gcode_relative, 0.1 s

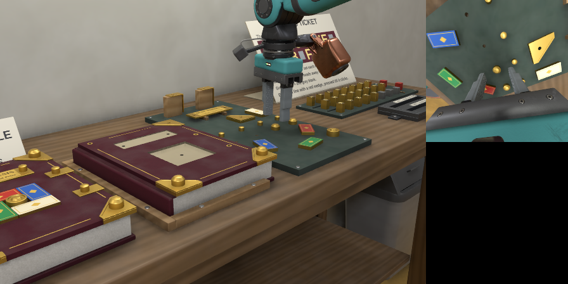R 704 -84 38, 0 0 -100, 97 -26 0, 50. Base. Camera 78 704 315, 68 -65 -32, -69 -72 -1

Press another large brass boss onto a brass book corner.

G4 P0
